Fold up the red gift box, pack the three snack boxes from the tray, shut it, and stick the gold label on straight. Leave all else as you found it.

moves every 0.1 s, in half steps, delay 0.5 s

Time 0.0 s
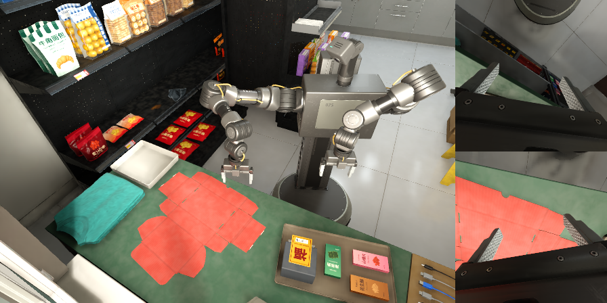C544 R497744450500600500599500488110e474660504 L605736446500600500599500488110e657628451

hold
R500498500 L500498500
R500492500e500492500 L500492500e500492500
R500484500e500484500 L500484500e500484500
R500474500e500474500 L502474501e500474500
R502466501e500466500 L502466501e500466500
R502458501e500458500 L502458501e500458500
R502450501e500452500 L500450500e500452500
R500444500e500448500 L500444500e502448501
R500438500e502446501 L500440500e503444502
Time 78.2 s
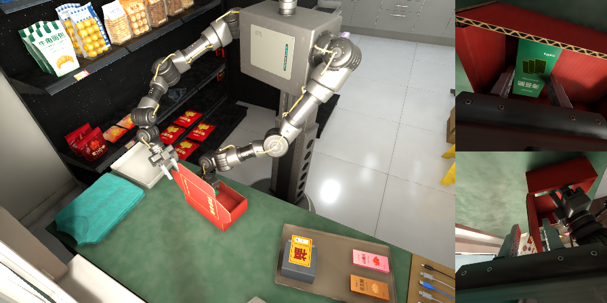C544 R428727448546578457568500573040e423642527 L457767447482597481573500432056e537683448

L500498500
hold
hold
L504494498
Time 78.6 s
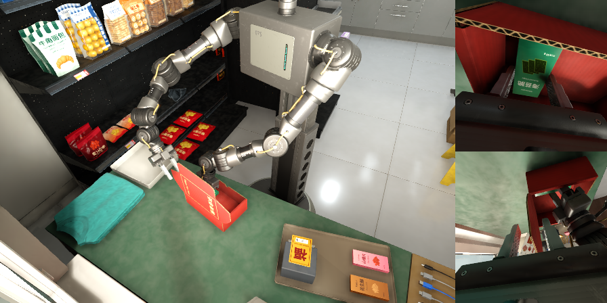C544 R428727448546578457569500573040e423642527 L457767447482597481573500432066e537683448

L516464492499500502500
L533432480496500505500e562528461
L554420455491500508500
L569424434489500512500
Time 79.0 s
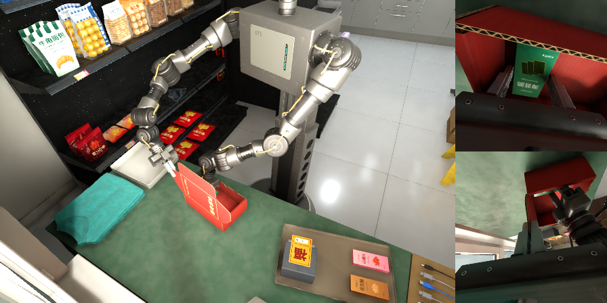C544 R428727448546578457568500573003e423642527 L457767447482597481573500432062e537683448

L580436427486500512500
L584440425487502510500
L588452429490506507500
L594464431494512505500
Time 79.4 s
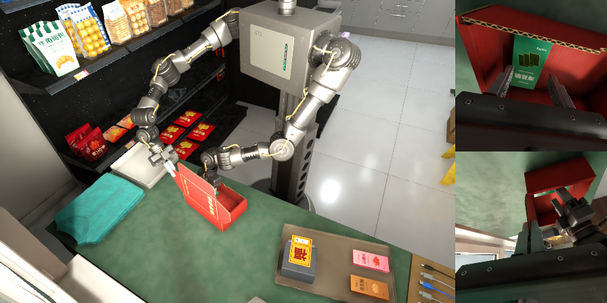C544 R428727448546578457569500573002e423642527 L463756442479595478573500431062e546688442

L602480437496516502500
L608490439498520499500e607516508
L612496441501524496500e596518522
L612498441501524496500e582516534
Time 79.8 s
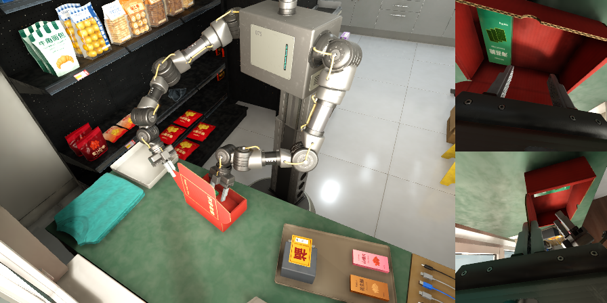C544 R428727448546578457569500573002e423642527 L477746430472592472572500430062e567692433

L613498442501524496500e571512536
R500500500 L613498442499524494500
L612498444499524494500e567488488
L612498444501524496500e588466443
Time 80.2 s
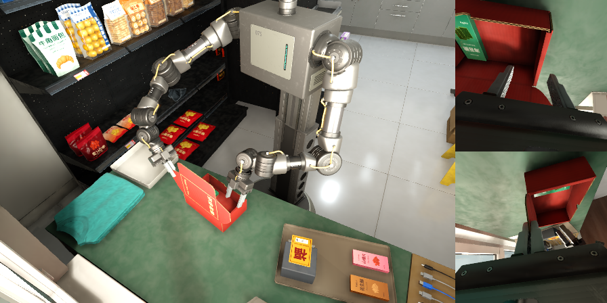C544 R428727448546578457569500573002e423642527 L496743418469591475562500422062e587696433

L612498444501524496500e613438410
L614500445501524496500e624418401
L615502446502526494500e622416424
L616502449502526497500
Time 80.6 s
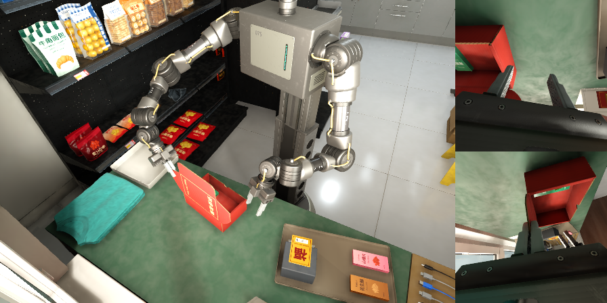C544 R428727448546578457569500573002e423642527 L517742408467592480549498413062e600696437

L616500452502526497500
L615500454501526496500
L616500452501526496500
L617502450501526496500
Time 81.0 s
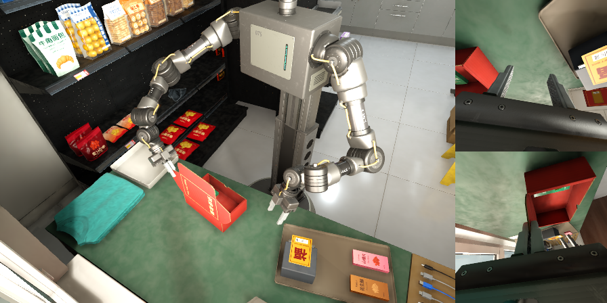C544 R428727448546578457568500573002e423642527 L538742398467593485535497406062e622684421

L617502450501526496500
L614502451501526496500
L616502452501526496500
L616502452501526496500
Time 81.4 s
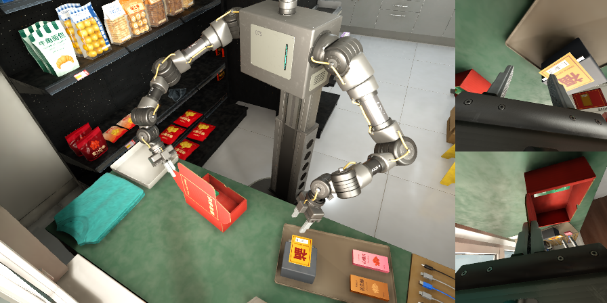C544 R428727448546578457569500573002e423642527 L560742389468594492518498402062e639671417

L618502453501526496500
L617502450501526496500
L617502450501526496500
L613502452501526496500
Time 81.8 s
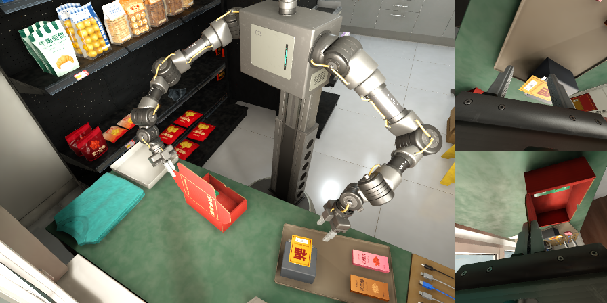C544 R428727448546578457569500573002e423642527 L581743380469595498501498400062e650657414

L605512456499524494500
L590520463499520494500
L557520478500512497500
L526510489
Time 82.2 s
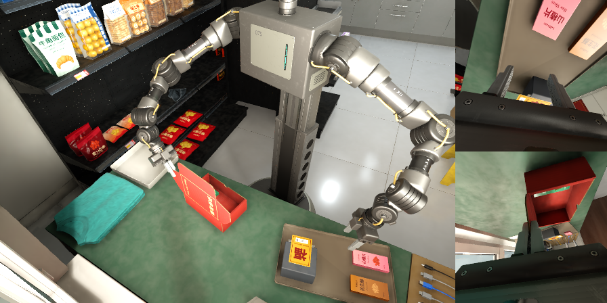C544 R428727448546578457569500573002e423642527 L606743369472596505482499402062e655647411

hold
hold
hold
hold
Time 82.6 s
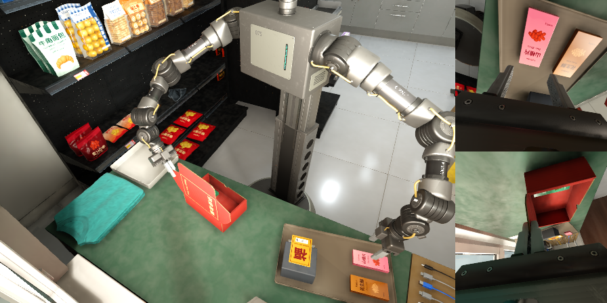C544 R428727448546578457569500573002e423642527 L620746363475596507471500404062e653643406

hold
L499500502
hold
hold
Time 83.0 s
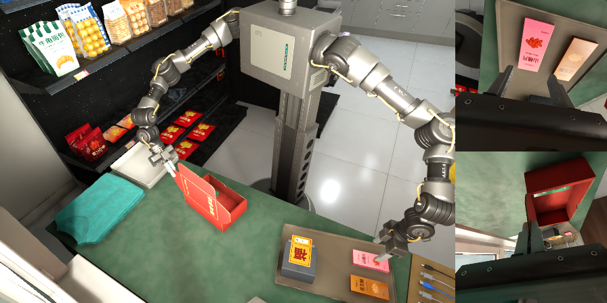C544 R428727448546578457569500573002e423642527 L621746363475597507471500404062e652643406

L500500500
hold
L500506500500500500514
L499534502
L496564505
L494584505
L493582502
L496570502
L499554502
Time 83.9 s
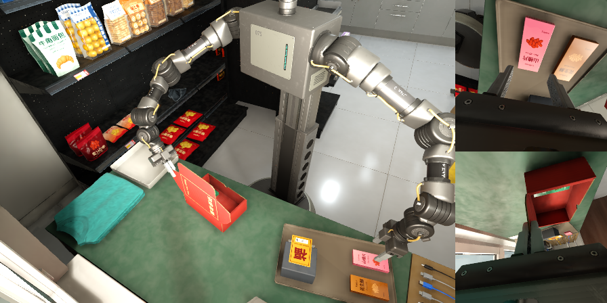C544 R428727448546578457569500573002e423642527 L621748363475597507471500404071e652645406

L499530502
L499514502
hold
L502500501
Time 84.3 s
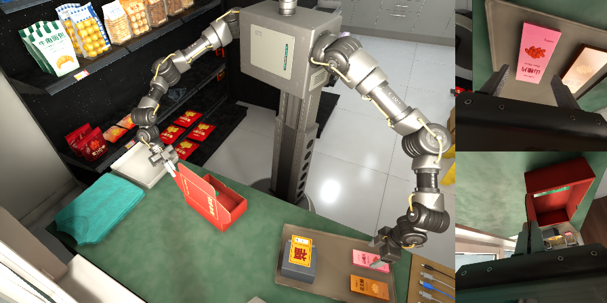C544 R428727448546578457569500573002e423642527 L619763364475596508471500404076e642656406

hold
hold
hold
L503498500
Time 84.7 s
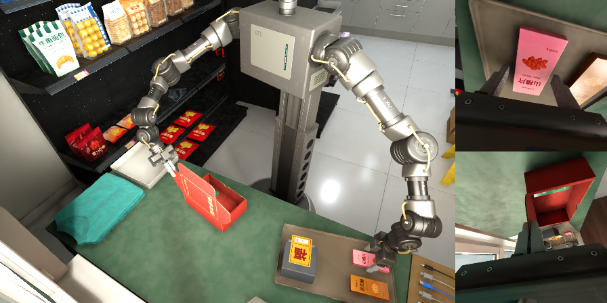C544 R428727448546578457569500573002e423642527 L619767364475596507471500404076e639659405

hold
hold
L500500500
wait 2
L500500500501500498478
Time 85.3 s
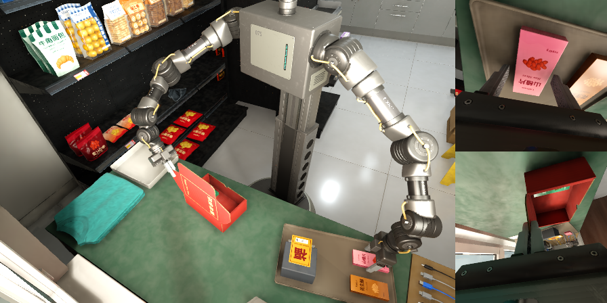C544 R428727448546578457569500573002e423642527 L620767364475597507471500404076e639659405

hold
L500500500500500500500
hold
L500474500
L500430500500500500496
L496392502e578428513
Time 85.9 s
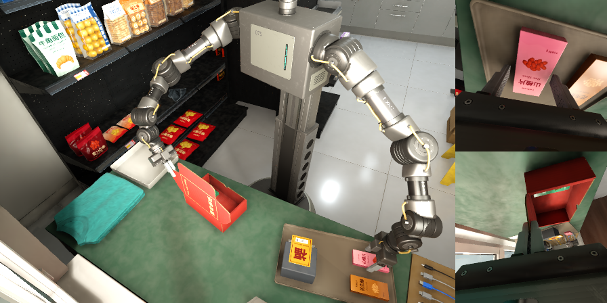C544 R428727448546578457569500573002e423642527 L620767364476597508471500404058e639659405

L484384508500498500500
L464404518500492503500
L438432526500486503500
L414462535501480506500
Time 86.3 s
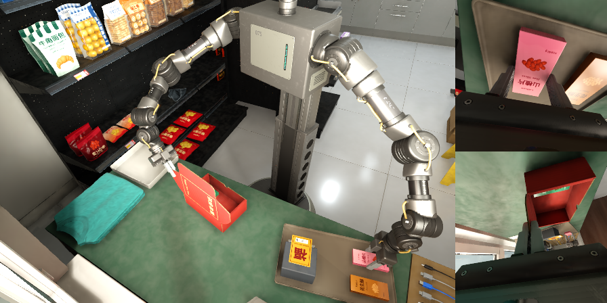C544 R428727447546578457568500573002e423642527 L620762364475597507471500404057e643656406

L393482542501476506500
L384494548499474504500
L377498550499474504500
L379500552499474504500
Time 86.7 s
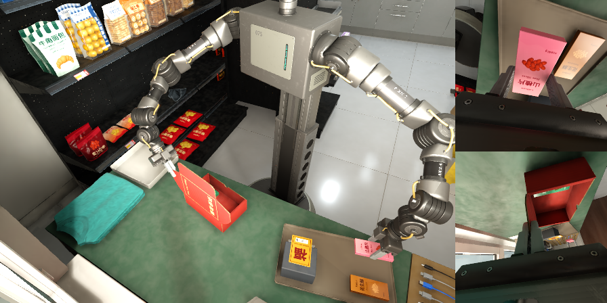C544 R428727448546578457569500573002e423642527 L614744367475597506475499403057e655644409

L380498550498474506500
L380498550498472506500
L379500552498472506500
L379500552501472506500
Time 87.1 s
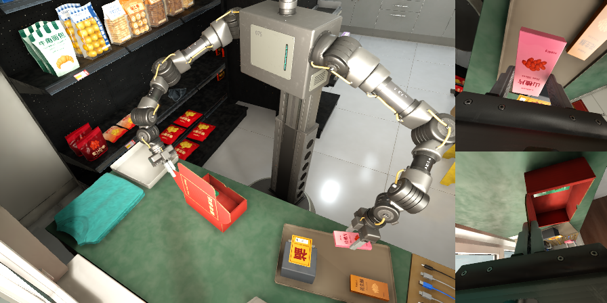C544 R428727448546578457568500573002e423642527 L593742375472596501491499400057e654651412

L380500550501474506500
L380498550499474504500
L380498550499474504500
L379498552499472504500e399572522
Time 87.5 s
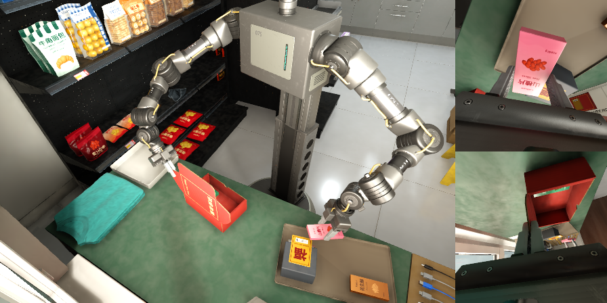C544 R428727448546578457569500573002e423642527 L571742384469595494509497400057e646663415

L382500551499474504500
L384500555499474504500
L384500555499474504500
L384500558499474504500
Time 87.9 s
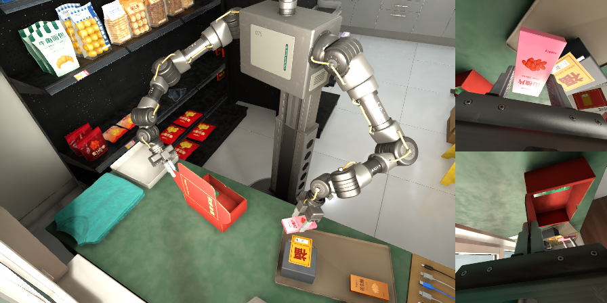C544 R428727448546578457569500573002e423642527 L548742394468594489526497404057e631677417

L383500560499476504500
L386500559499476504500
L386500559499476504500
L387500560499474504500
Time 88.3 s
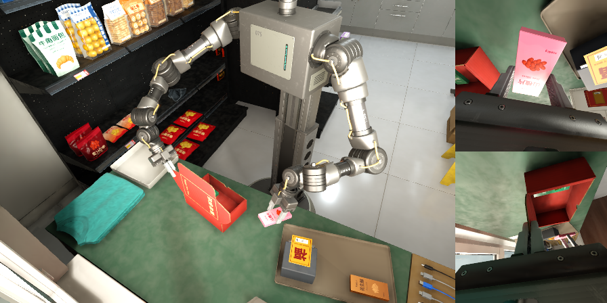C544 R428727448546578457569500573002e423642527 L526742403467593482543498410057e611688423

L387500560499476504500
L388500559499476504500
L388500559499476504500
L408500549499480504500
